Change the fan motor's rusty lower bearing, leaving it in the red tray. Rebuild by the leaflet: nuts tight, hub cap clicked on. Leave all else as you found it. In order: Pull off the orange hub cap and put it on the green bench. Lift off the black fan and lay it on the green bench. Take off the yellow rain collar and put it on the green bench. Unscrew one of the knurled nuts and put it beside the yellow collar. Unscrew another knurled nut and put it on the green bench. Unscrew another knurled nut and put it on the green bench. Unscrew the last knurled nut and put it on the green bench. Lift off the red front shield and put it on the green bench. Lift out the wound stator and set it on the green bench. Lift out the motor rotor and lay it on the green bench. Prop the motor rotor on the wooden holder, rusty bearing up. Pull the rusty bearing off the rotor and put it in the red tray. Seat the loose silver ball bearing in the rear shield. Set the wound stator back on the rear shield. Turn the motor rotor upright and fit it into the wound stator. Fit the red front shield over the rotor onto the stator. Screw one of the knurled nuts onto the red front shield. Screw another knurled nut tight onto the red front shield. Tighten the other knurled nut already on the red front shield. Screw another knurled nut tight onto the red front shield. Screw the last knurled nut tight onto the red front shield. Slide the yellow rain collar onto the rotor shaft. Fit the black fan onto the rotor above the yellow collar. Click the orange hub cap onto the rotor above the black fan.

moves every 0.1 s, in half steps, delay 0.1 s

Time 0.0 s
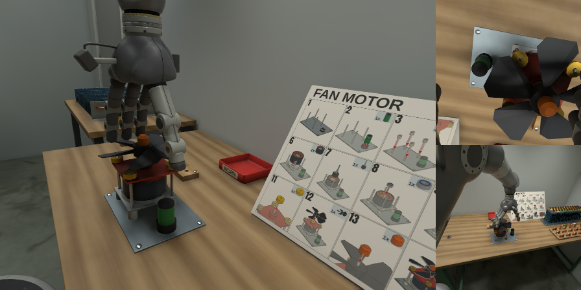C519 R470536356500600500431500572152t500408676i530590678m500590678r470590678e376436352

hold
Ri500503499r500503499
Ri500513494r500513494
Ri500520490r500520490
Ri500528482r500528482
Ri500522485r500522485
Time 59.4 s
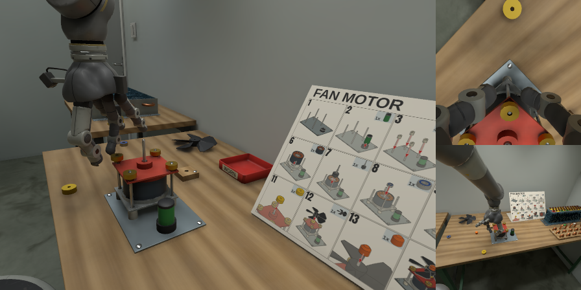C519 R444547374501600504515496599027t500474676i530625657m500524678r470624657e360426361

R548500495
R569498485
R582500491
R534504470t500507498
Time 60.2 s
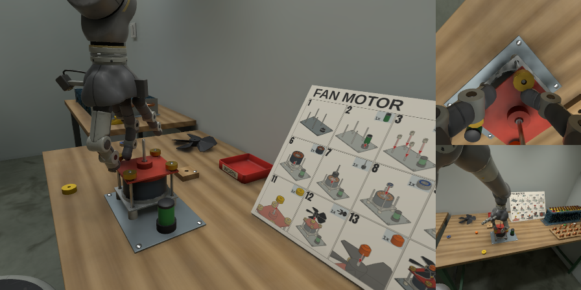C519 R452546366502600505515495599031t500474676i530625657m500528679r470624657e365428357

R424504509
R463498510m500494499
R506500526m500498500
R537502520
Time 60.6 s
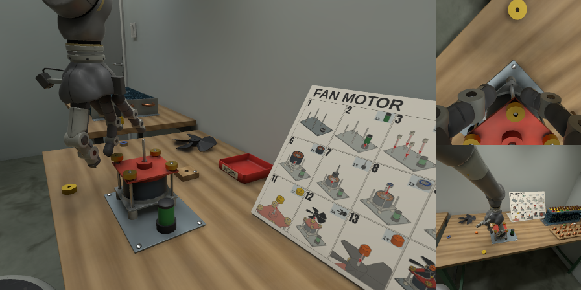C519 R443547370501600504515496599027t500474676i530625657m500524678r470624657e359425360

R546500501m500501500e539520481
R532500496
R510500497
hold
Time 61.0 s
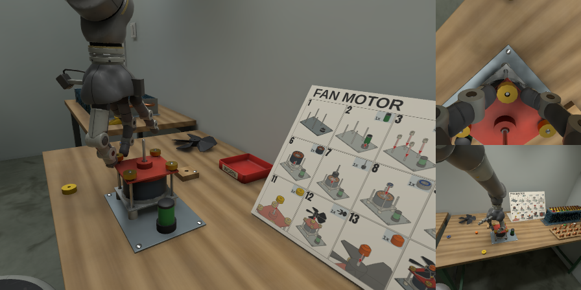C519 R450547370500600504515496599028t500474676i530625657m500525678r470624657e365428358

Rt500504500m500496500
Rt500505500
Rm500496500
Rt500499500m500496500
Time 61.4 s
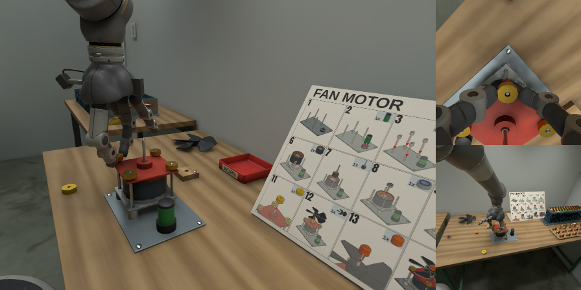C519 R450547370501600504515496599022t500476676i530625657m500521678r470624657e364428358

Rm500495500
Rt500503499m500498499
Rt500508498i500498502m500494498r500496503
Rt500512496i500493506m500489495r500493506
Rt500512496i500492507m500487495r500493506
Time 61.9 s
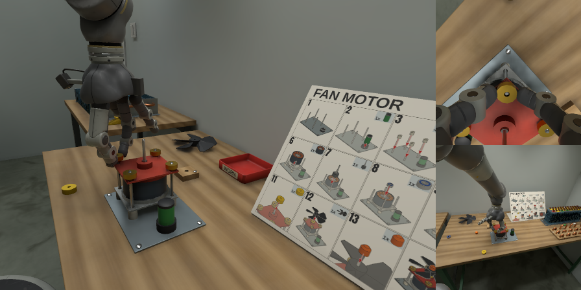C519 R450547370501600504515496599021t500476676i530624658m500520678r470622659e364428358

Ri500492507r500492506
Ri500492506r500492506
Ri500492506r500492506
Ri500493505r500492505
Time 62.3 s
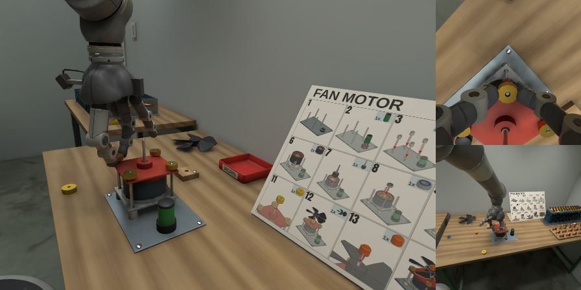C519 R450547370501600504515496599019t500477676i530613667m500519677r470612667e364428358

R500498502500496500500i500493504r500492505
R500498502500476500500i500497502r500492505
R500494502500460500500i500497502r500492505
R500476502500466500500i500495503
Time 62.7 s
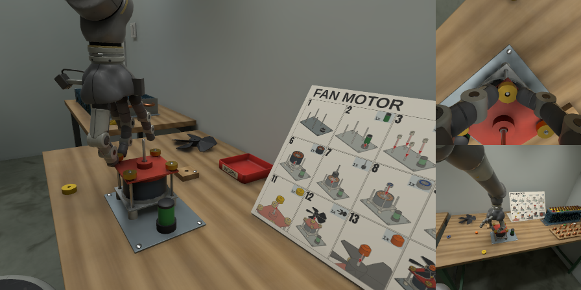C519 R450546370500600504499496600019t500477676i530607670m500519678r470603673e365428357

R496462500500482500500i500497502r500497501
R476476496500498500500t500507498m500493498
R457504489500510500500t500504500i500500499m500496500
R449532487500516500500t500496503i500520484m500506505r500526482
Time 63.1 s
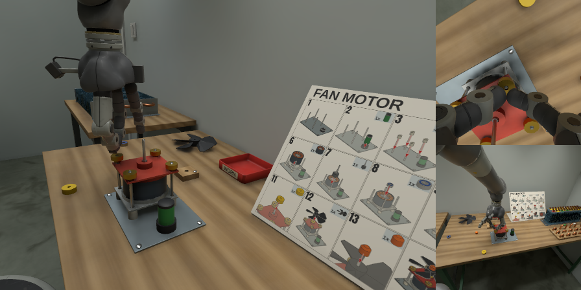C519 R447542370500600504493496600000t500486673i530604672m500508674r470599674e359426359

R465530492t500498503m500504504
Rt500500502m500501503
R500502498t500502501m500497501r500507494
Rt500504500m500496500
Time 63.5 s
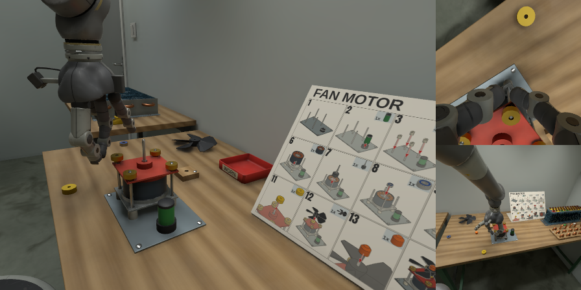C519 R441546368500600504499496600003t500484676i530623658m500511678r470624658e357425359

R500492500t500494500i500501500m500509500
R500472502t500485500m500518500
R506458502500508500500t500496500m500507500
R524460504500530500500t500492500m500509500
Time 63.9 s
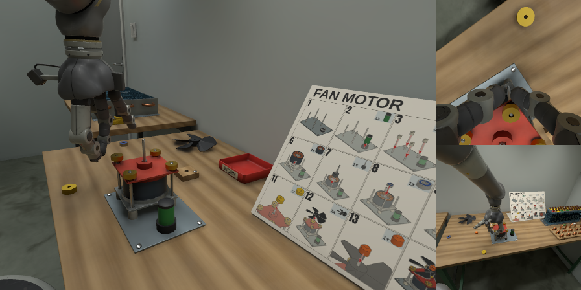C519 R441541368501600504501496600021t500477676i530625657m500521678r470625657e355424361

R543476509500546500500t500496500
R543494511500544502500
R531504508500532502500
R516504503500516500500
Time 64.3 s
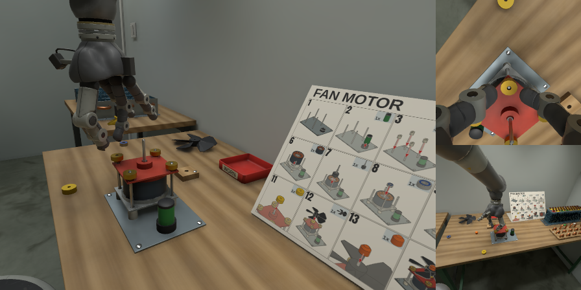C519 R449538370501600504530496595027t500474676i530625657m500525678r470625657e360426361

R504500500500504498500
hold
hold
R500518500
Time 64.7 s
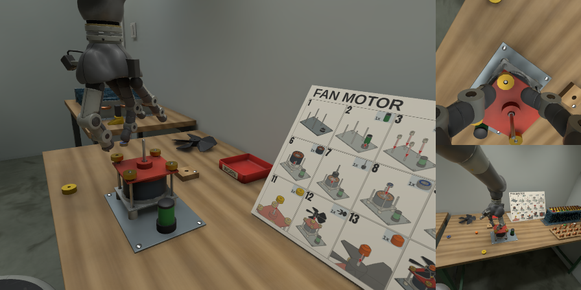C519 R450538370501600504534496594028t500473676i530625657m500525678r470625657e360426361

R500538500
R500544500
R500536500
R500520500
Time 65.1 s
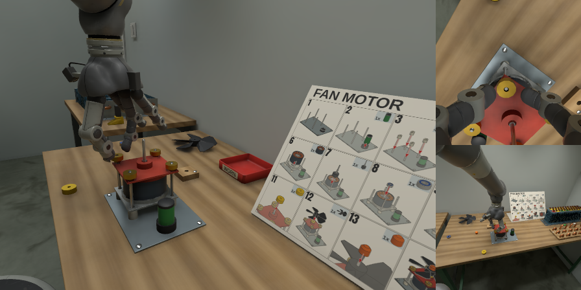C519 R450546370501600504534496594029t500473676i530625657m500525678r470625657e364428359

Rt500504500m500496500
Rt500505500m500495500
hold
Rt500499500m500495500
